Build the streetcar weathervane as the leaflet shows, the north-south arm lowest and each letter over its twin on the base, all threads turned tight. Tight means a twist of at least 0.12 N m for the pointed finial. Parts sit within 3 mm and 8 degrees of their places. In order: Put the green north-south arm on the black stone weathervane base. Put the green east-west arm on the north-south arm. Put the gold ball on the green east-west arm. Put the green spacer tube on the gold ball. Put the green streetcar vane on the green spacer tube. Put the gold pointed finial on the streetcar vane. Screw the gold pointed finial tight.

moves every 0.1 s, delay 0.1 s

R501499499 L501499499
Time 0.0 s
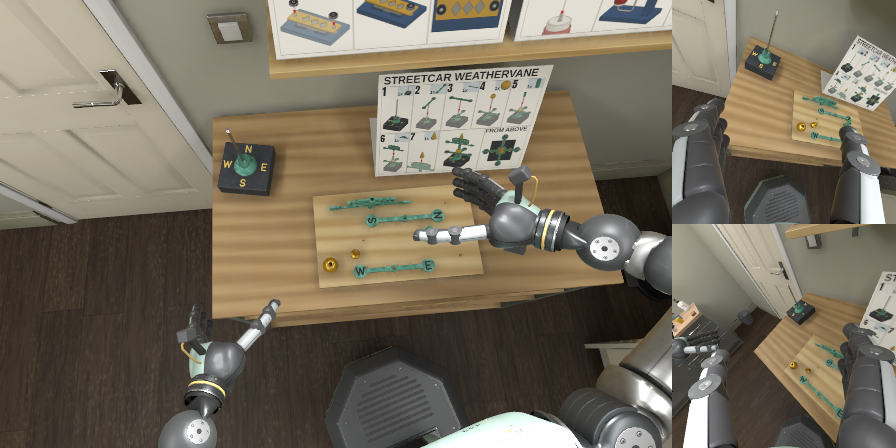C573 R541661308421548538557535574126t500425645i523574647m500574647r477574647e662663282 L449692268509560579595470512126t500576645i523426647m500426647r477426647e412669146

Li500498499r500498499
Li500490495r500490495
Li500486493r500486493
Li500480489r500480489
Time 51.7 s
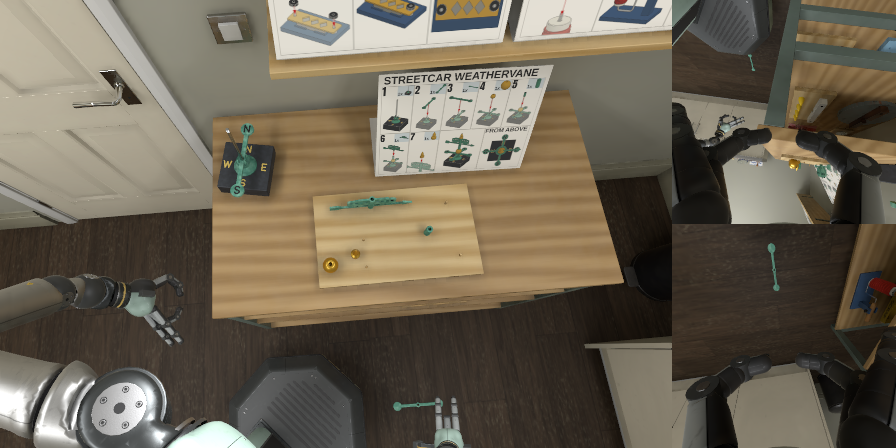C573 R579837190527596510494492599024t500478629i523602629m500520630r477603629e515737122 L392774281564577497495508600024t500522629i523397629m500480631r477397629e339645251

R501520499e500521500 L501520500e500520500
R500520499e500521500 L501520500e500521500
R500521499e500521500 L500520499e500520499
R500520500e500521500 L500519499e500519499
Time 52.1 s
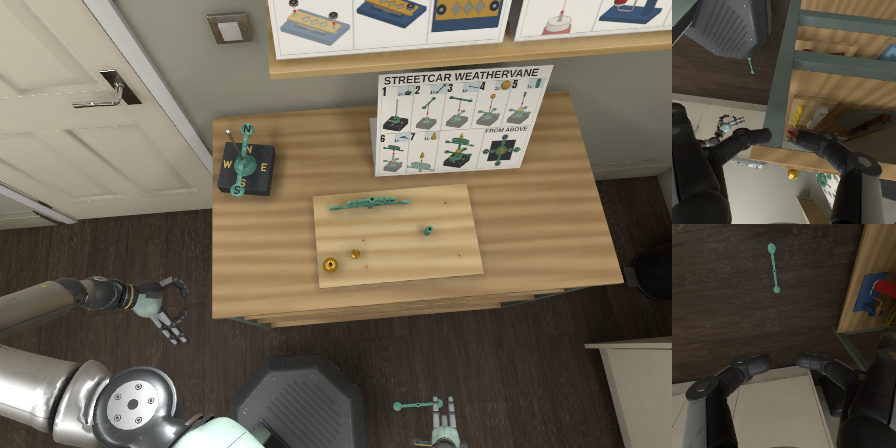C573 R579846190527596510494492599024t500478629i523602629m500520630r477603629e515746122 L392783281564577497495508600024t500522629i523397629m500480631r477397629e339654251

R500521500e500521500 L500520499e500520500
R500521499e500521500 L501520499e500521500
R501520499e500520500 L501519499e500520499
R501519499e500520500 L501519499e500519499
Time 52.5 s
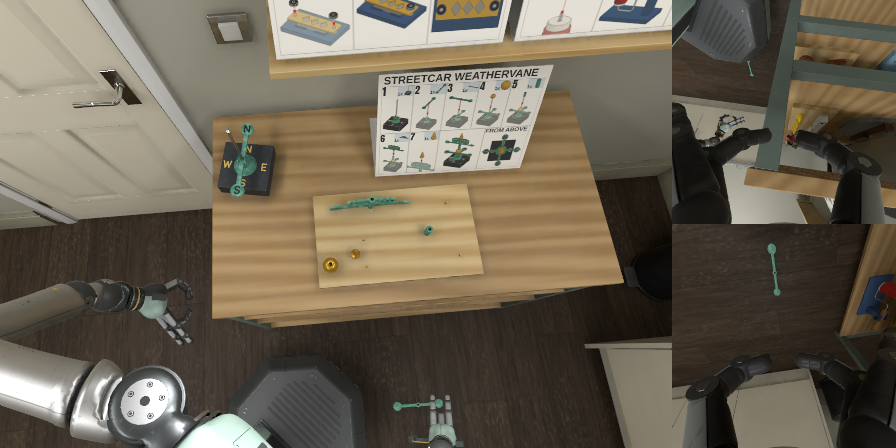C573 R579854190527596510494492599024t500478629i523602629m500520630r477603629e515755122 L392791281564577497495508600024t500522629i523397629m500480631r477397629e339663251

R500519500e500520500 L500519499e500519500
R500520500e500520500 L500519499e500519500
R500519500e500520500 L500518500e500519499
R500521499e500521500 L501520500e500521500
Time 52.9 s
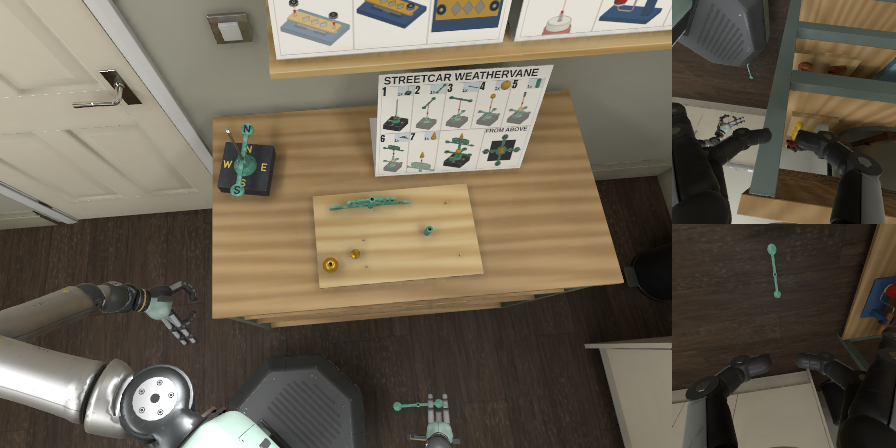C573 R579864190527596510494492599024t500478629i523602629m500520630r477603629e515764121 L392801281564577497495508600024t500522629i523397629m500480631r477397629e339672251

R500521499e500521500 L501520499e500520500
R501522499e500521500 L500521499e500521500
R501520500e500520500 L500519499e500520499
R500520500e500520500 L501520499e500520500
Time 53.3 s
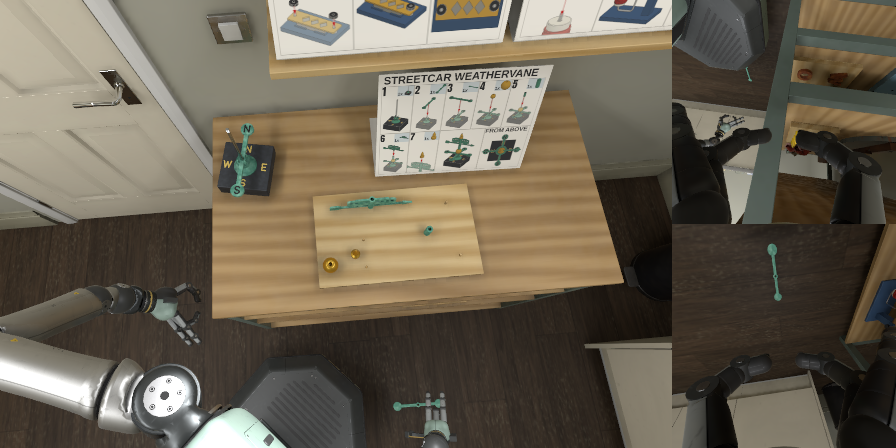C573 R579873190527596510494492599024t500478629i523602629m500520630r477603629e515773121 L392810281564577497495508600024t500522629i523397629m500480631r477397629e339681251

R500519500e500520500 L501519500e500519500
R500520499e500520500 L500519500e500519500
R500520499e500520500 L500519499e500519499
R500520499e500520500 L500519499e500519499
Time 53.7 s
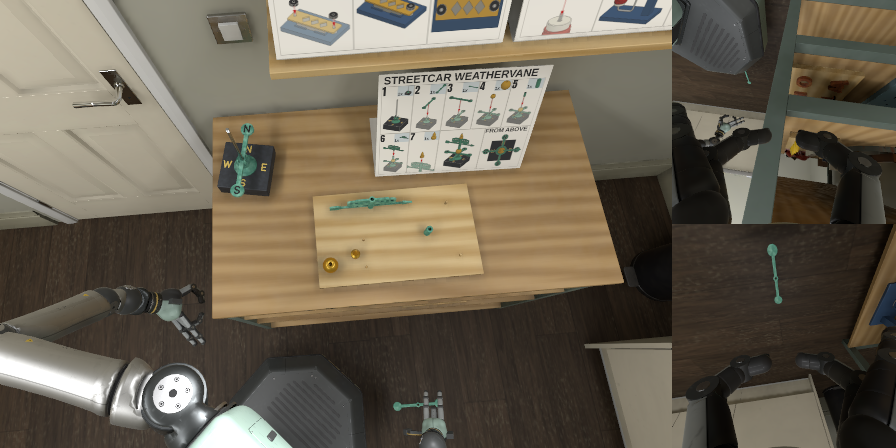C573 R579881190527596510494492599024t500478629i523602629m500520630r477603629e515782121 L392818281564577497495508600024t500522629i523397629m500480631r477397629e339690251

R500519500e500520500 L501518499e500519499
R501519500e500520500 L501519499e500519500
R501520500e500520500 L500520500e500520500
R500521500e500520500 L500520500e500520500
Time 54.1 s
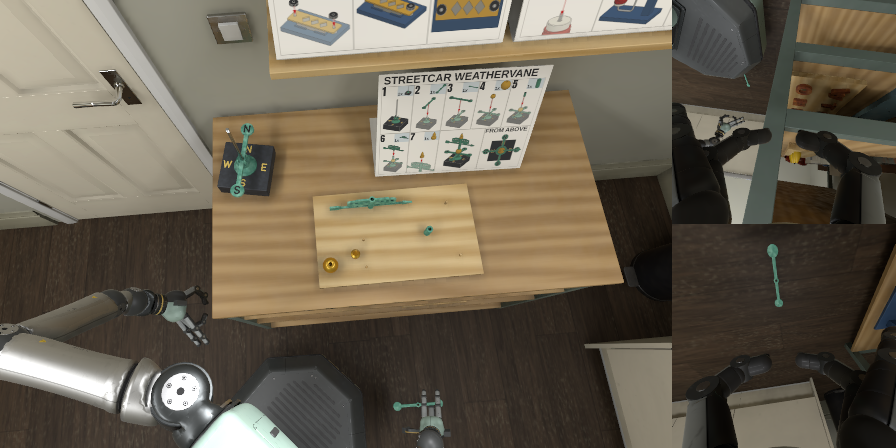C573 R579890190527596510494492599024t500478629i523602629m500520630r477603629e515790121 L392828281564577497495508600024t500522629i523397629m500480631r477397629e339699251

R500521500e500520500 L500519499e500520500
R500520499e500520500 L500519499e500519500
R500520499e500520500 L501520499e500520500
R500518500e500520499 L501518500e500519499
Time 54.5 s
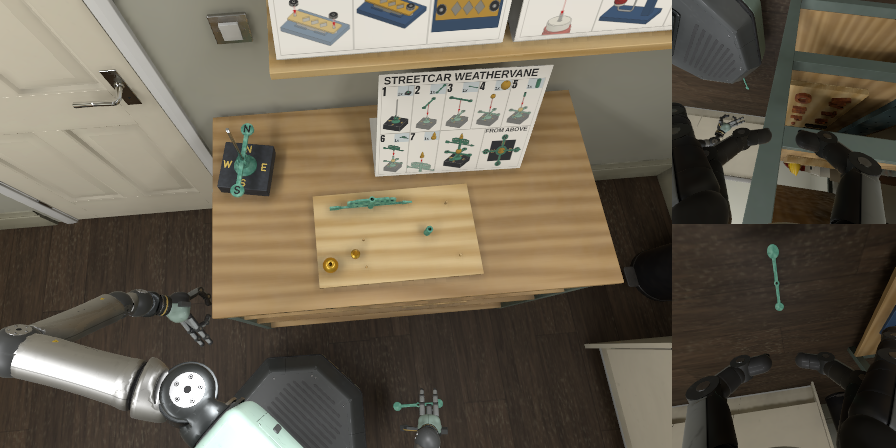C573 R579899190527596510494492599024t500478629i523602629m500520630r477603629e515799122 L392837281564577497495508600024t500522629i523397629m500480631r477397629e339708251

R500515500e499520498 L500514500e500516497
R500512499e498517498 L500511499e500513496
R500509499e499512499 L500508499e500510498
R500506500e500506500 L500505499
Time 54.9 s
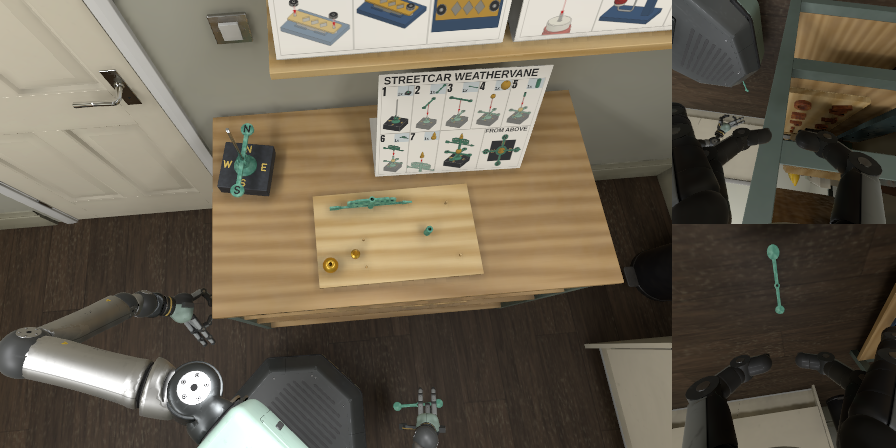C573 R579905190527596510494492599024t500478629i523602629m500520630r477603629e515808121 L392843281564577497495509600024t500522629i523397629m500480631r477397629e339715250

hold
hold
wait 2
R500502499 L500501500
R500505499e500505500 L500505500e500505500
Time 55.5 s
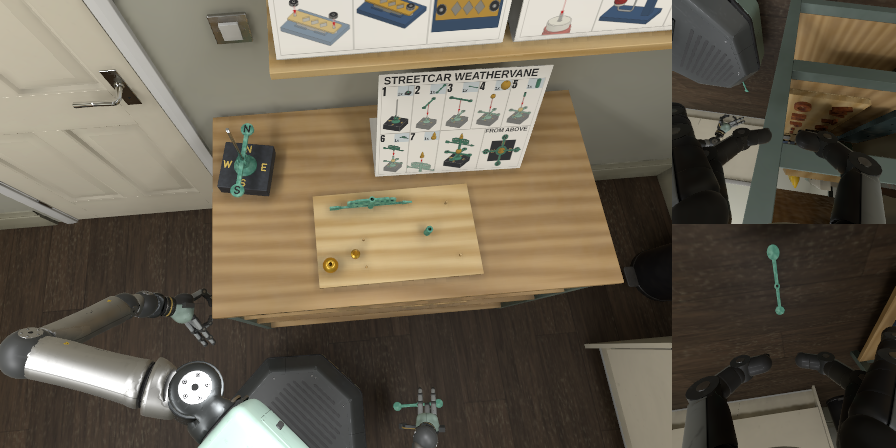C573 R579906190527596510494492599024t500478629i523602629m500520630r477603629e515809121 L392844281564577497495508600024t500522629i523397629m500480631r477397629e339716250

R500510500e500511500 L501510499e500510499
R500515500e500516500 L501514499e500515499
R500519500e500519500 L500518499e500518500
R501524499e501521501 L500523500e500522501
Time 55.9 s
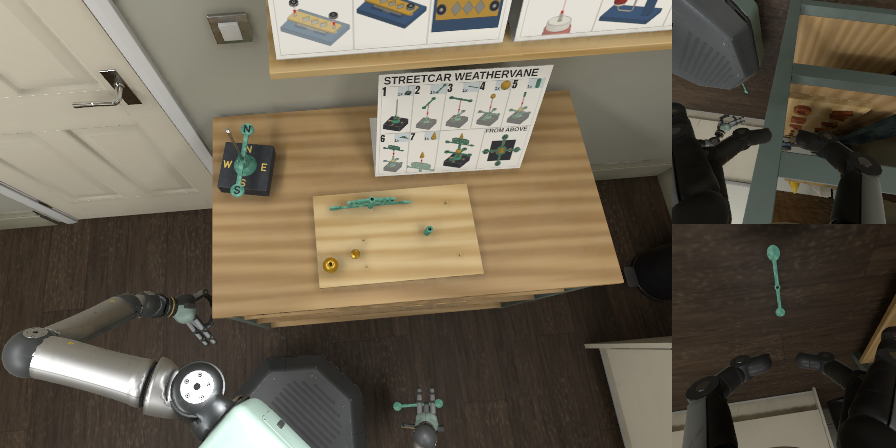C573 R579911190527596510494492599024t500478629i523602629m500520630r477603629e515813121 L393848281564577497495508600024t500522629i523397629m500480631r477397629e339721250

R501527499e502522502 L500526500e500525503
R500525500e501522502 L500524500e500523502
R500521500e500521501 L501521499e500521500
R500520500e500520500 L501519499e500520500
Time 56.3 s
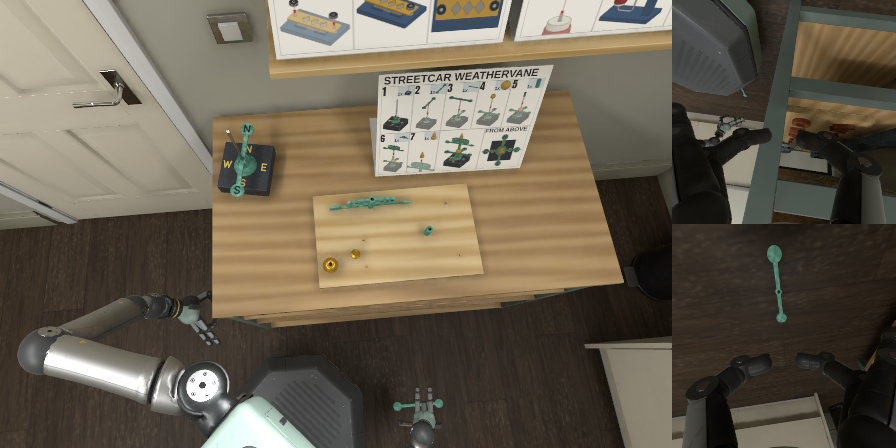C573 R579922190527596509494492599024t500478629i523602629m500520630r477603629e515823122 L392859281564577497495509600024t500522629i523397629m500480631r477397629e339731251

R500520500e500521500 L500519499e500519499
R500520500e500521500 L500520500e500520499
R500521499e500521500 L501521500e500521500
R500521499e500521500 L501520500e500520500
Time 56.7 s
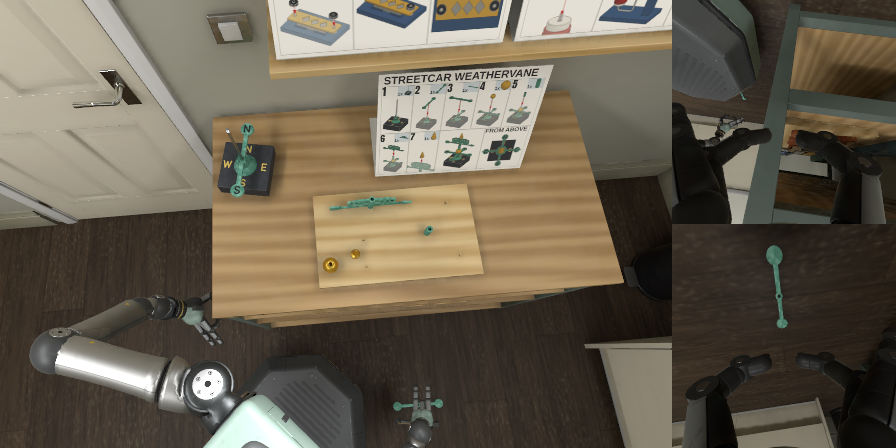C573 R579929190527596510494492599024t500478629i523602629m500520630r477603629e515831121 L392866281564577497495508600024t500522629i523397629m500480631r477397629e339740251

R501520500e500521500 L500519499e500519500
R501521500e501521500 L500520499e500520500
R500521500e501521501 L500521500e500521500
R500519500e500520500 L500519500e500520499
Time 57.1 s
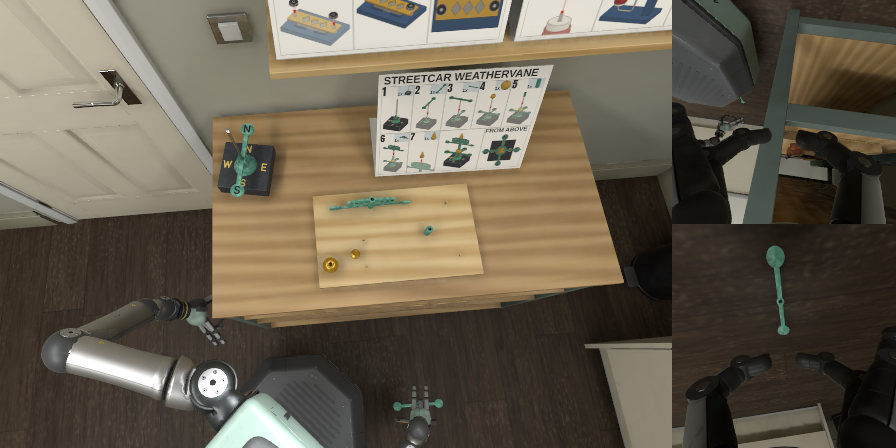C573 R579940190527596510494492599024t500478629i523602629m500520630r477603629e515841121 L392877281564577497495508600024t500522629i523397629m500480631r477397629e339749251

R500520500e500520501 L500519499e500520500
R500520500e500520500 L500518499e500519499
R500520500e500521500 L501519500e500520499
R500521500e500521500 L501520500e500521500
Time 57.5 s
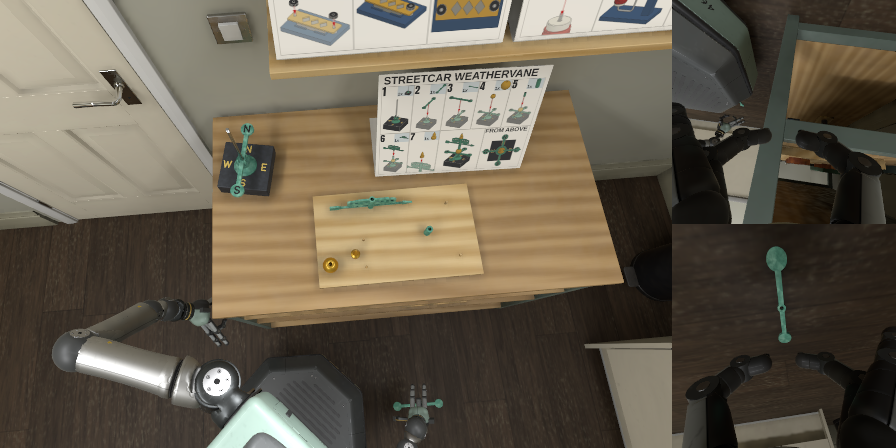C573 R579948190527596510494492599024t500478629i523602629m500520630r477603629e515849122 L392886281564577497495508600024t500522629i523397629m500480631r477397629e339758251

R500521500e500521500 L500520500e500520500
R500520500e500521500 L500520500e500520500
R500518499e499520499 L500518499e500519498
R500514499e498519498 L500513499e500515496
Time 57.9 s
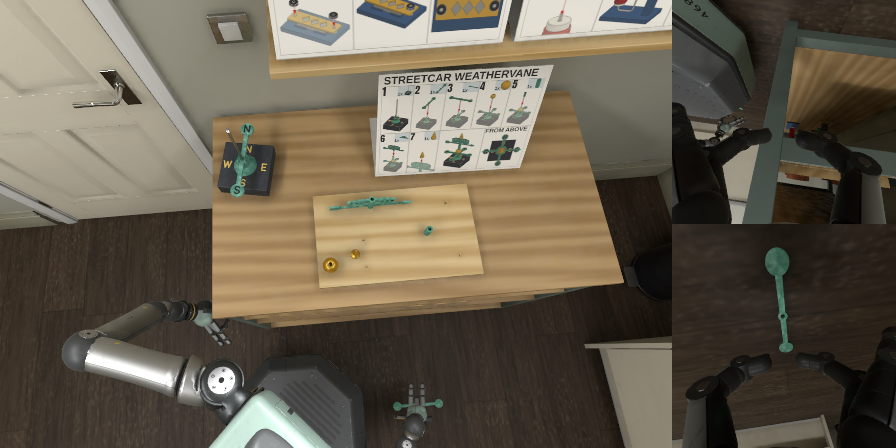C573 R579957190527596510494492599024t500478629i523602629m500520630r477603629e515859121 L392895281564577497495508600024t500522629i523397629m500480631r477397629e339767251

R500509500e499513498 L500508500e500509497
hold
hold
hold
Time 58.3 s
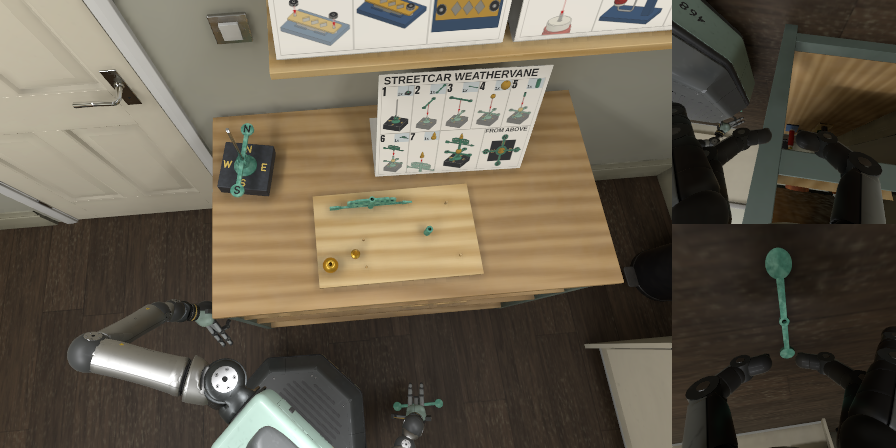C573 R579961190527596510494492599024t500478629i523602629m500520630r477603629e515864121 L392899281564577497495508600024t500522629i523397629m500480631r477397629e339771250

hold
R500508502
R501516504
R502524506
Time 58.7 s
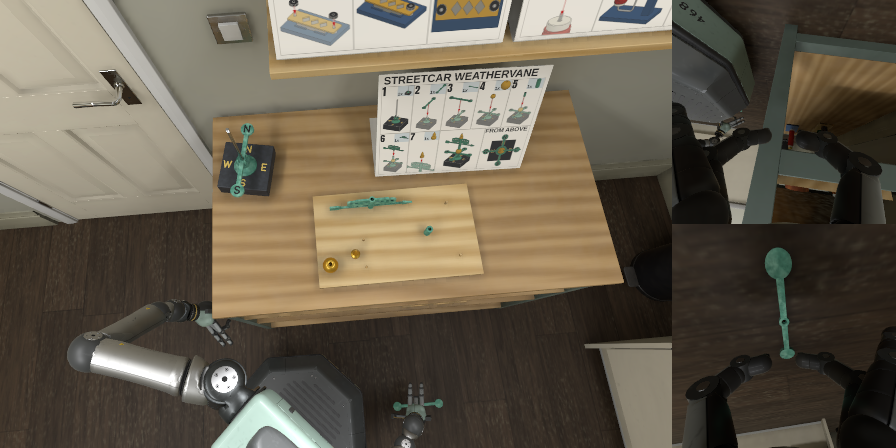C573 R579963190527596510494492599024t500478629i523602629m500520630r477603629e515864121 L392899281564577497495508600024t500522629i523397629m500480631r477397629e339771250

R502530506
R501533505
R501532503
R500527502
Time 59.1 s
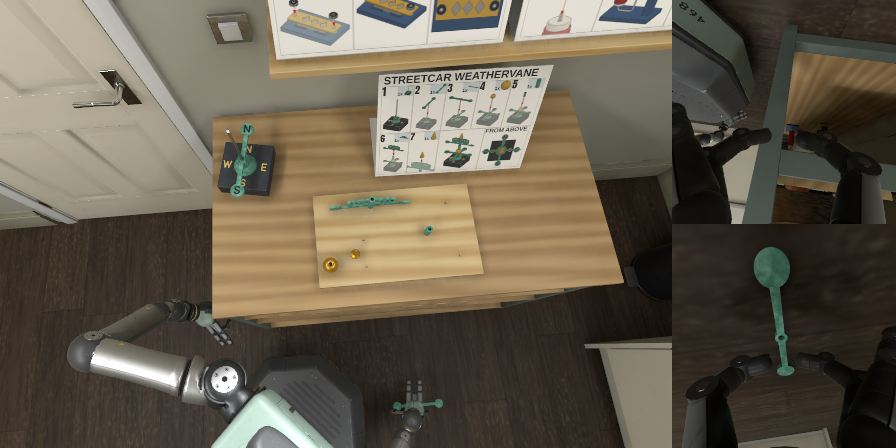C573 R580975192527596510494492599024t500478629i523602629m500520630r477603629e519866129 L392899281564577497495508600024t500522629i523397629m500480631r477397629e339771250

R500522501
R500515500
R500510500
R500505500
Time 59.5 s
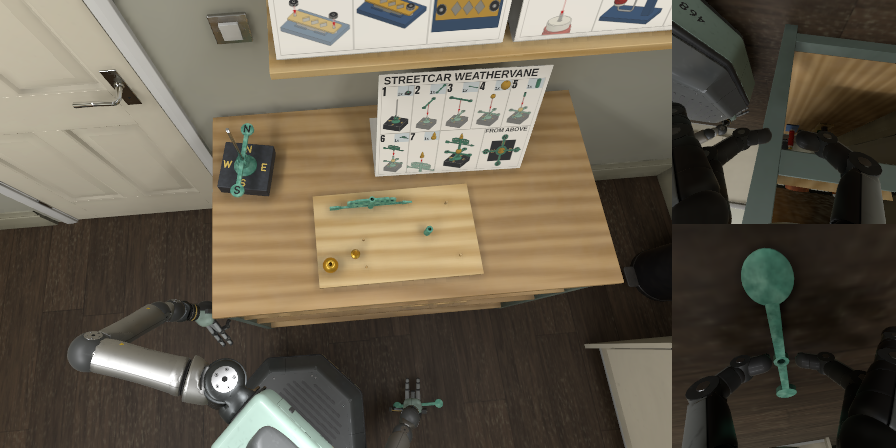C573 R580985193527596509494492599024t500478629i523602629m500520630r477603629e523868137 L392899281564577497495509600024t500522629i523397629m500480631r477397629e339771250

hold
hold
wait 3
R499500500
hold
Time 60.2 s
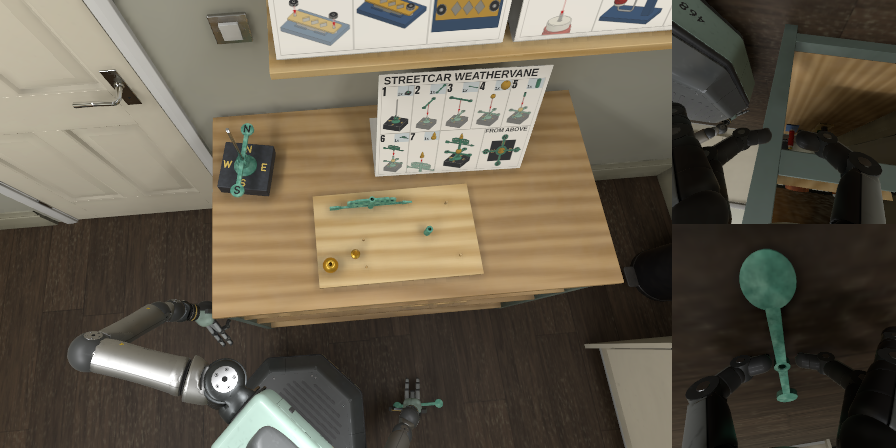C573 R580986193527596510494492599024t500478629i523602629m500520630r477603629e523868138 L392899281564577497495508600024t500522629i523397629m500480631r477397629e339771250

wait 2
R500501499
R501501499
R502502499
R501502500
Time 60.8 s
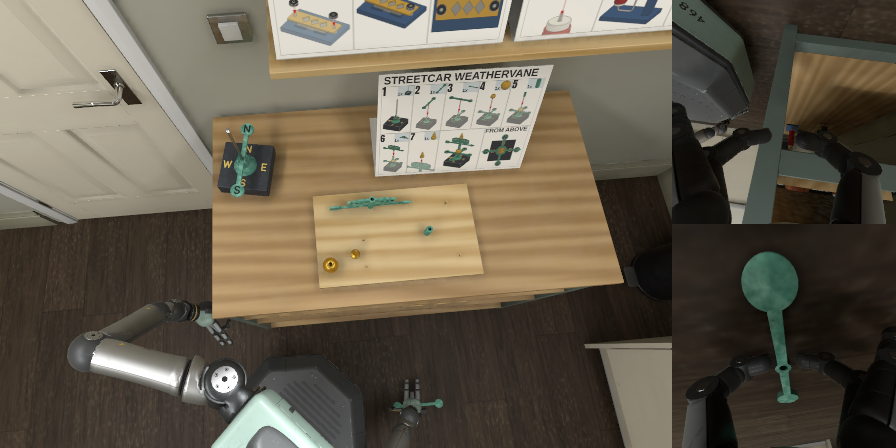C573 R580986193527596510494492599024t500478629i523602629m500520630r477603629e523868138 L392899281564577497495508600024t500522629i523397629m500480631r477397629e339771250

R500502500
R500500500
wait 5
Rt500502500m500498500
Rt500505500m500495500
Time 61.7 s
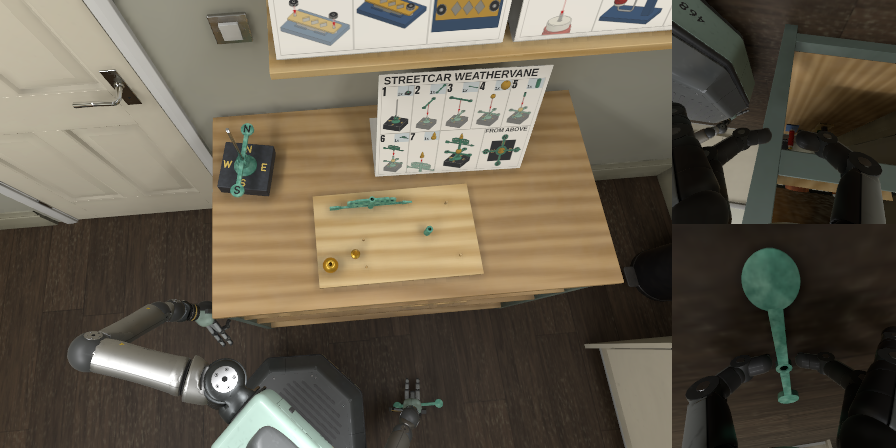C573 R580987192527596509494492599023t500478629i523602629m500520630r477603629e523868138 L392899281564577497495509600024t500522629i523397629m500480631r477397629e339771250

hold
Rm500495500
Rt500503500m500495500
Rt500503500m500495500
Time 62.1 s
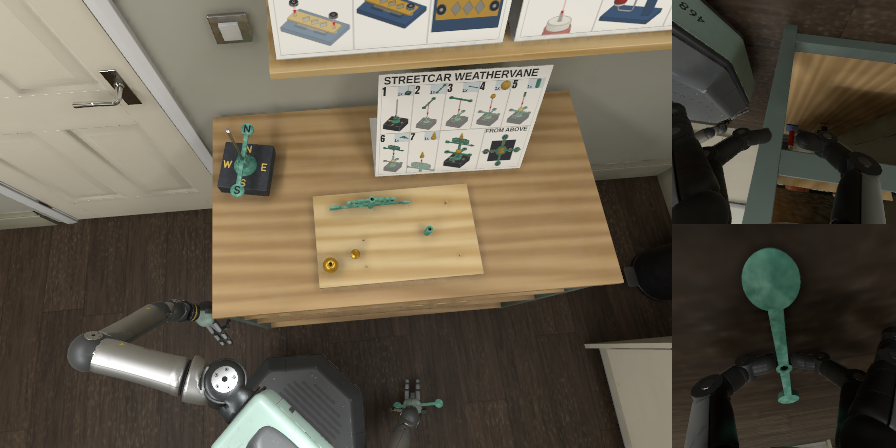C573 R580987192527596510494492599014t500483629i523602629m500514630r477603629e523868138 L392899281564577497495509600024t500522629i523397629m500480631r477397629e339771250

Rt500503500m500495500
Rt500504500m500495500
Rt500499500m500499500
R500500500t500503498i500498501m500494496r500499501
Rt500508494i500495505m500486490r500496504
Rt500513491i500494505m500480485r500493506
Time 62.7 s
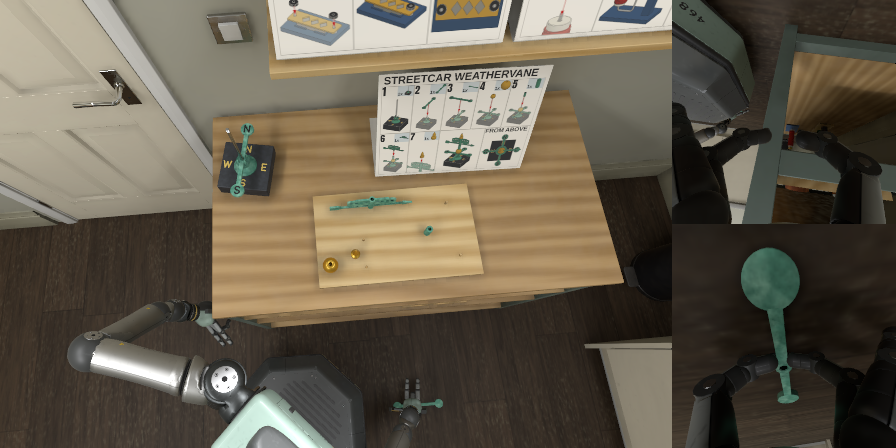C573 R580987192527596510494492599008t500485629i523602630m500510631r477603629e523868138 L392899281564577497495509600024t500522629i523397629m500480631r477397629e339771250

R500499500t500512492i500494505m500482488r500492506
R500497500t500513492i500494505m500481487r500493505
R500493500i500493505m500481488r500494505
R500489500i500493505r500493504
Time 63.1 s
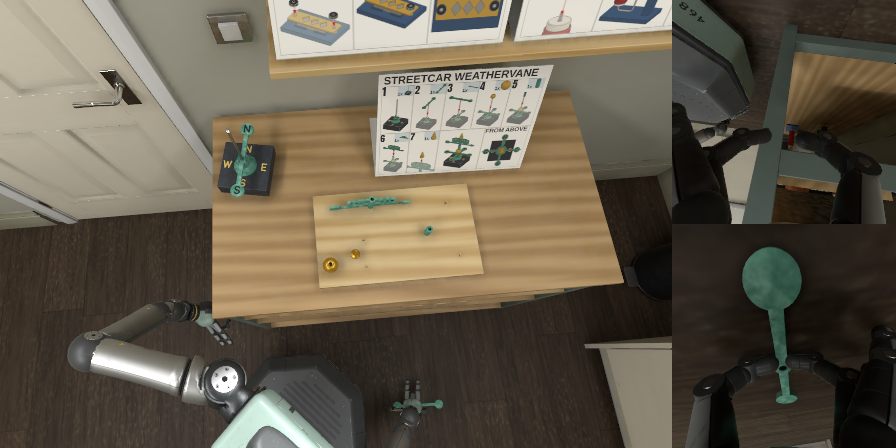C573 R580986192527596510494492599006t500485628i523595635m500509629r477594636e523868138 L392899281564577497495509600024t500522629i523397629m500480631r477397629e339771250

R501485500t500513492i500494504r500493504
R501480500i500494504r500493504
R500480500i500495503r500493504
R500482500m500480487r500493504
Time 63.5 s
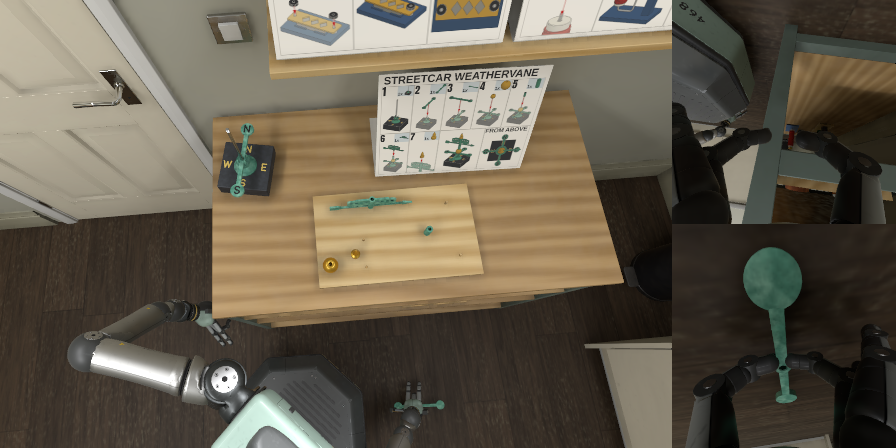C573 R581981192527596510494492599006t500486629i523589640m500509630r477587640e521867133 L392899281564577497495509600024t500522629i523397629m500480631r477397629e339771250

R500487500
R500493500i500498501r500495502
hold
hold
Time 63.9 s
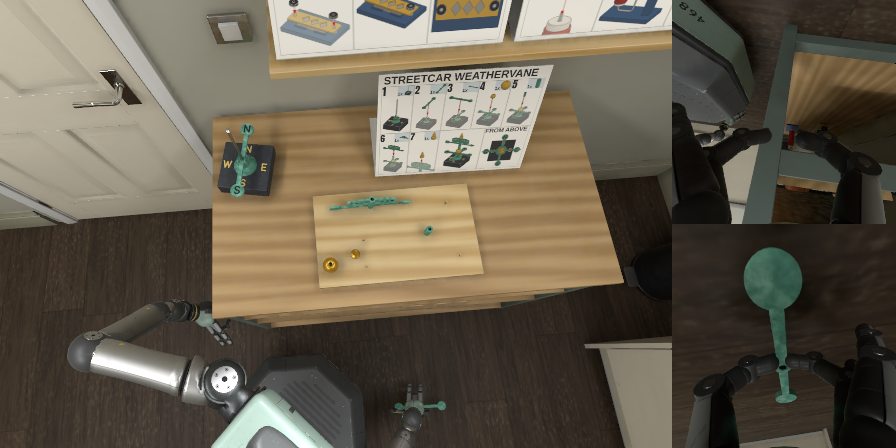C573 R580974192527596510494492599006t500486629i523584642m500509630r477580644e520866129 L392899281564577497495508600024t500522629i523397629m500480631r477397629e339771250

Ri500498501
R501499500 L500498500
R500496500e500496500 L500495500e500496500
R500492500e500492500 L500492499e500492500
R500489500e500489501 L500489499e500489501
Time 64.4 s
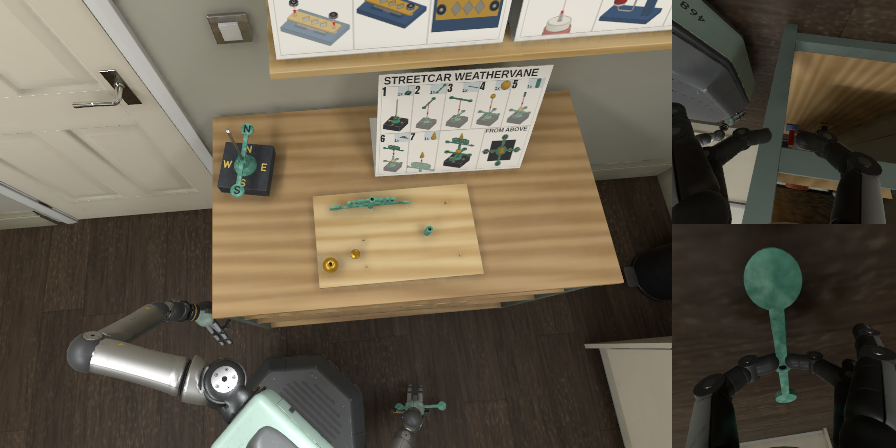C573 R580973192527596510494492599006t500486629i523582643m500509630r477578645e520866129 L392898281564577497495509600024t500522629i523397629m500480631r477397629e339771250

R500486500e500486501 L500486500e500487500
R500483500e500483500 L500482500e500483500
R500481500e500481500 L500480500e500481500
R500477500e500479499 L501477499e500478499
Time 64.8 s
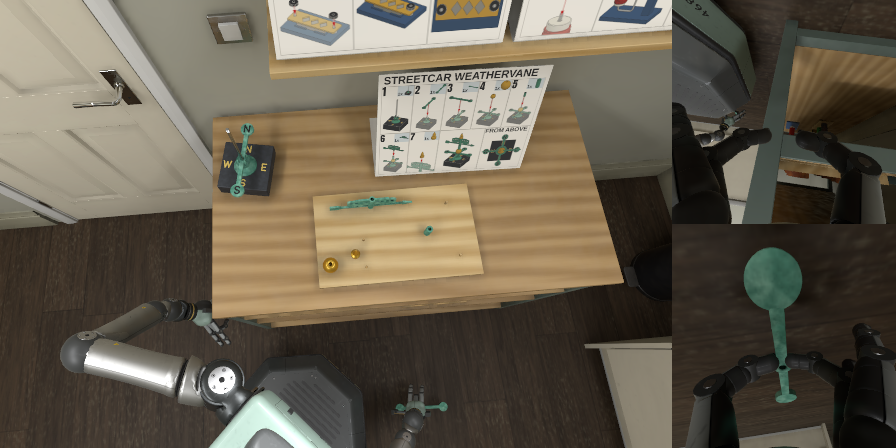C573 R580966192527596510494492599006t500486629i523582644m500509630r477578645e520860129 L392891281564577497495509600024t500522629i523397629m500480631r477397629e339765250

R500475500e499478497 L501474499e500476498
R500475499e499479497 L500474500e500476498
R500477499e499479498 L500476500e500478499
R500479500e500479500 L501479499e500479500
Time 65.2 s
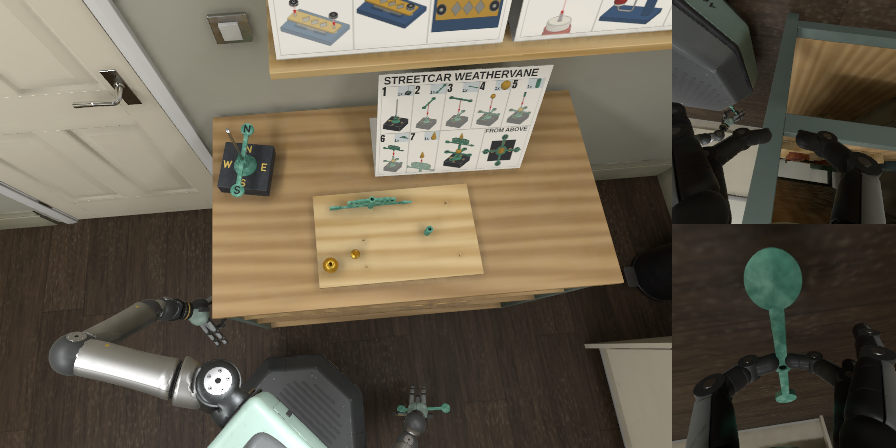C573 R580957192527596510494492599006t500486629i523582644m500509630r477578645e519850128 L392881281564577497495508600024t500522629i523397629m500480631r477397629e339755249

R500480500e500479501 L501480499e500480501
R500479500e500479501 L500479500e500480501
R500479500e500479500 L500479500e500480500
R500478500e500479500 L500478500e500479500
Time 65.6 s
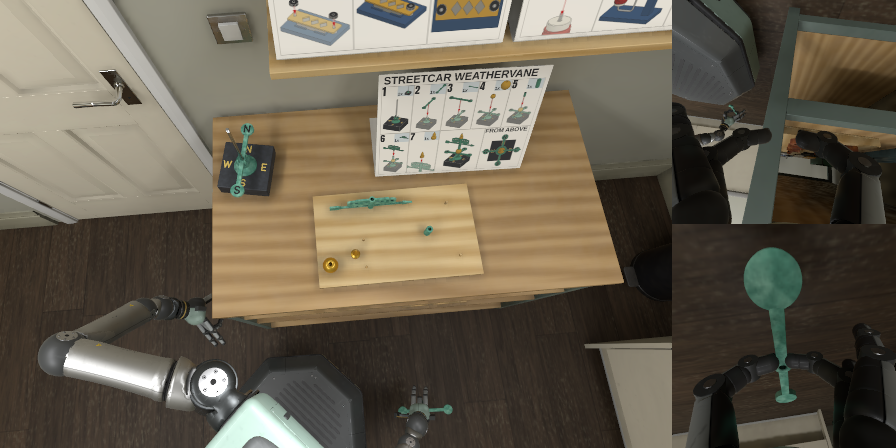C573 R580948192527596510494492599006t500486629i523582644m500509630r477578645e519841128 L392873281564577497495509600024t500522629i523397629m500480631r477397629e339746249

R500478500e500479500 L500477499e500478500
R500480500e500479500 L500479499e500479500
R500479500e500479500 L501478499e500479500
R500479500e500479500 L501478500e500479500
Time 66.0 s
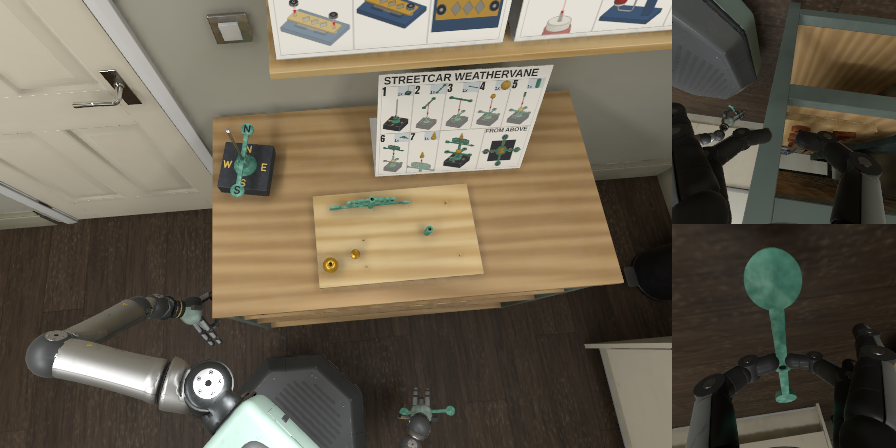C573 R580938192527596510494492599006t500486629i523582644m500509630r477578645e519832128 L392862281564577497495509600024t500522629i523397629m500480631r477397629e339736249

R500478500e500479499 L500478500e500479500
R500479500e500480499 L500479500e500479500
R500480499e500480500 L500479499e500480500
R500480499e500479501 L500479499e500480500
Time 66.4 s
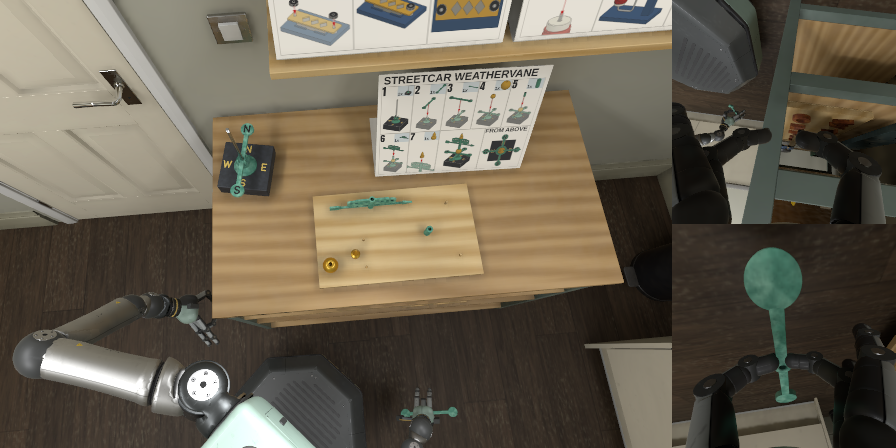C573 R580928193527596510494492599006t500486629i523582644m500509630r477578645e519823128 L392853281564577497495508600024t500522629i523397629m500480631r477397629e339727249

R500478500e500479500 L500478499e500479500
R501478500e500479500 L501478500e500479500
R500479500e500479500 L501479499e500480500
R500481500e500480501 L500480499e500480501
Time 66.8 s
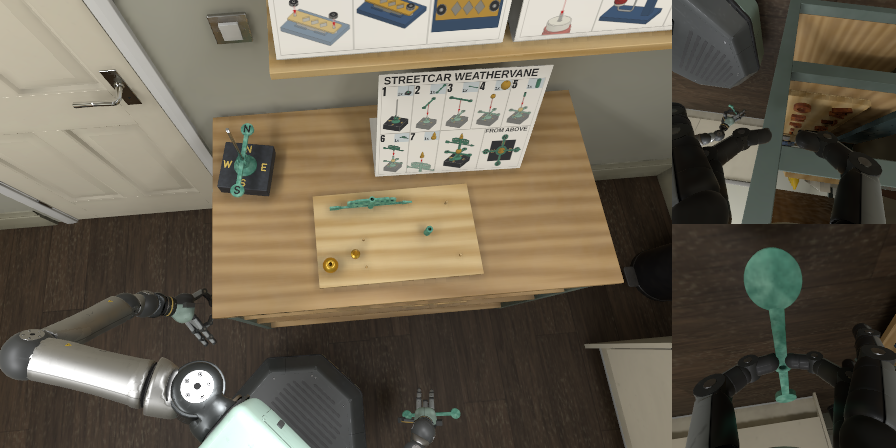C573 R580919192527596510494492599006t500486629i523582644m500509630r477578645e519814128 L393844281564577497495508600024t500522629i523397629m500480631r477397629e339718249

R500479500e500479500 L500478500e500479500
R500479499e500479500 L500478500e500479500
R500478499e500479499 L500478499e500479500
R500480500e500480500 L500480499e500480501
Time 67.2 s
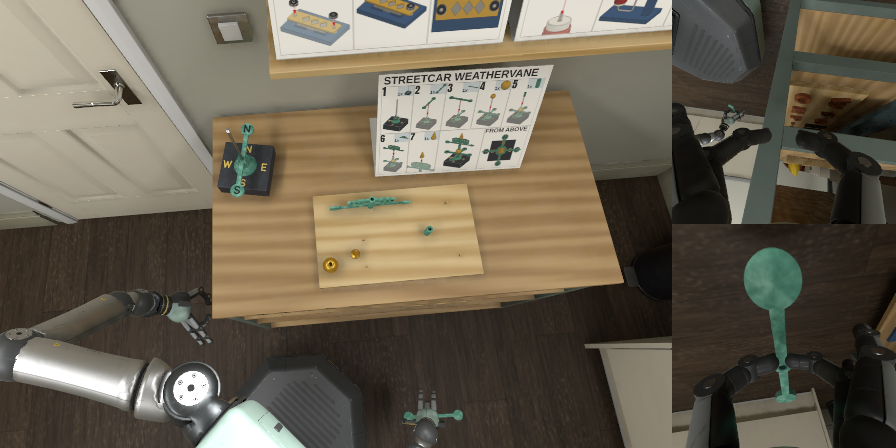C573 R580910192527596510494492599006t500486629i523582644m500509630r477578645e519805128 L392835281564577497495508600024t500522629i523397629m500480631r477397629e339709249

R501479500e500480500 L501479499e500480500
R500480500e500480500 L501480499e500480500
R500480500e500480500 L500479499e500480500
R500480500e500480500 L500479500e500480500
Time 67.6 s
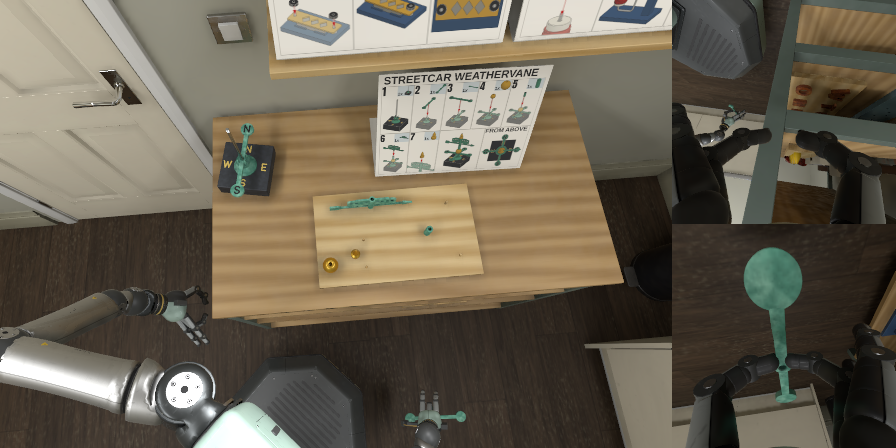C573 R580901192527596510494492599006t500486629i523582644m500509630r477578645e519796128 L392826281564577497495509600024t500522629i523397629m500480631r477397629e339700249

R501479499e500480500 L500479500e500480500
R500479499e500479499 L500479499e500480500
R500478500e500479500 L500478499e500479500
R500479500e500480500 L501479499e500480500
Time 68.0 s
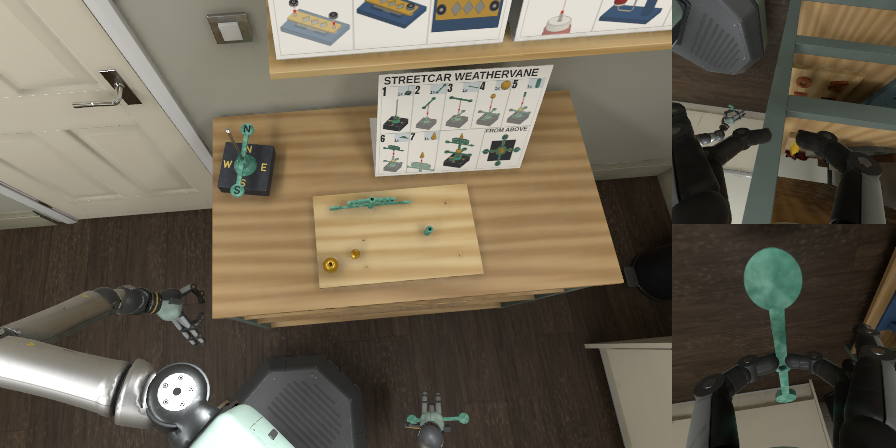C573 R580893192527596510494492599006t500486629i523582644m500509630r477578645e519787128 L392818281564577497495509600024t500522629i523397629m500480631r477397629e339691249

R500480500e500480500 L501480499e500480500
R500481499e500480500 L500480499e500481500
R501481499e500480500 L500479500e500480500
R501480500e500480500 L500479500e500480500
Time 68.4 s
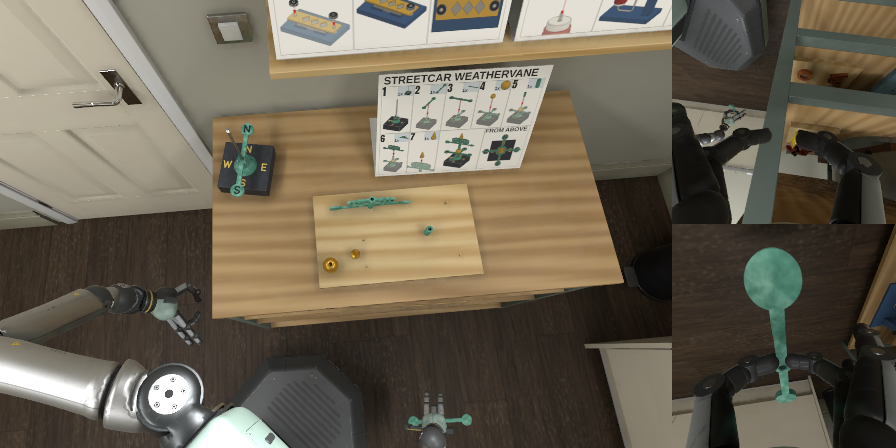C573 R580885193527596510494492599006t500486629i523582644m500509630r477578645e519778128 L392809281564577497495509600024t500522629i523397629m500480631r477397629e339682249

R500481500e500480501 L501481499e500482501
R500484500e501480503 L501484499e500483503
R500488499e501483503 L500487499e500487503
R500491499e501489501 L500491500e500491501
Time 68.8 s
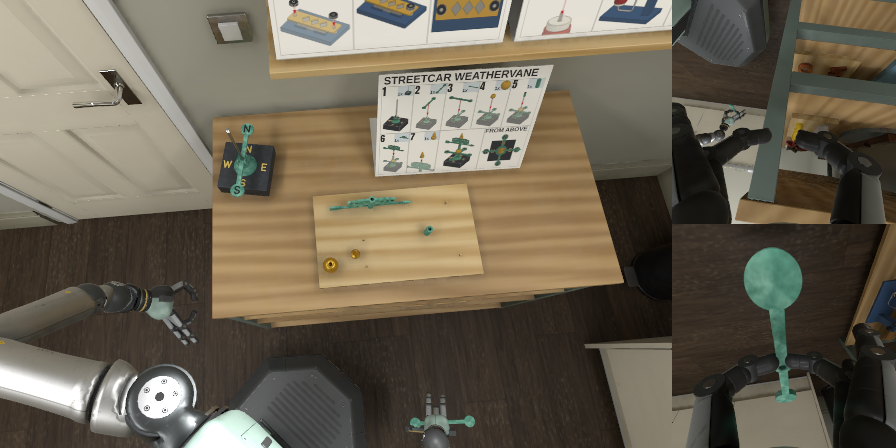C573 R580877193527596510494492599006t500486629i523582644m500509630r477578645e520769129 L393801281564577497495509600024t500522629i523397629m500480631r477397629e339674250

R500493500e500494500 L500493499e500494500
hold
hold
hold
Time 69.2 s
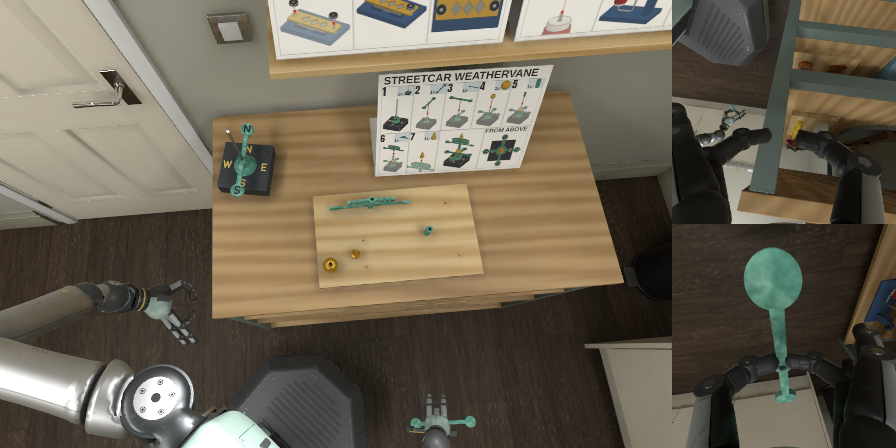C573 R580874193527596510494492599006t500486629i523582644m500509630r477578645e520766129 L392799281564577497495508600024t500522629i523397629m500480631r477397629e339672250

R500498499 L500497499
R500495499e500495499 L500494499e500495500
R500489499e500490500 L500489499e500490500
R501484500e500484500 L500484500e500485500
R500480500e500481500 L501480500e500481500
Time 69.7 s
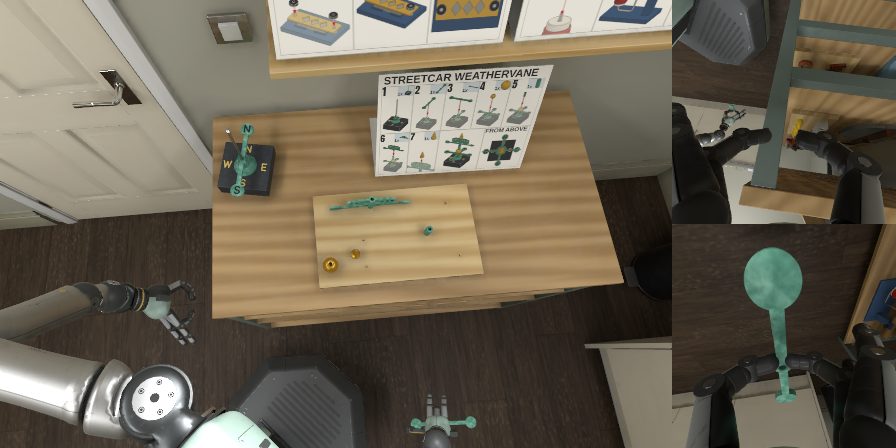C573 R580873193527596510494492599006t500486629i523582644m500509630r477578645e520764129 L392797281564577497495509600024t500522629i523397629m500480631r477397629e339669250

R500476499e500479498 L501476499e500477499
R500474499e499478497 L500473499e500475497
R501475499e499478498 L500474499e500476498
R500477499e500479499 L501477499e500478500
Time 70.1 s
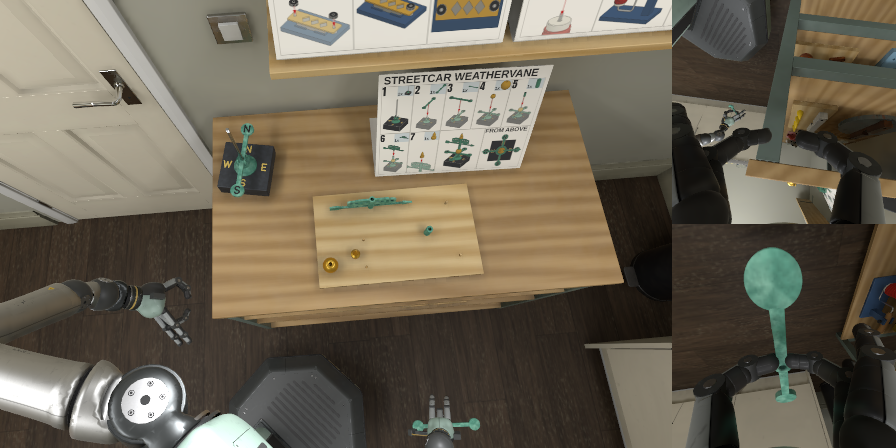C573 R580862193527596510494492599006t500486629i523582644m500509630r477578645e519755128 L392787281564577497495508600024t500522629i523397629m500480631r477397629e339660249

R500479500e500480500 L501479499e500479500
R500480500e500480501 L500480499e500480500
R500480500e500479501 L500479499e500480500
R500478499e500479500 L501477499e500479500
